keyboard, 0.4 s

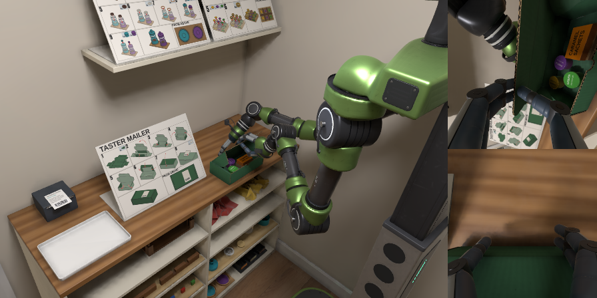R 81 921 1373, -29 92 27, 62 -4 78, 103, tips 0 -61 145, 12 60 147, -12 60 147. L 130 803 1227, -69 34 64, 25 94 -23, 0, tips 0 0 141, 12 -14 145, -12 -14 145. Base. Camera 1845, 4 56 83, 100 -6 0

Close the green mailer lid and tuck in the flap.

L> d3 f16 s3 i13 j14 thumb 0 1 1 index 0 2 -1 middle 0 1 0
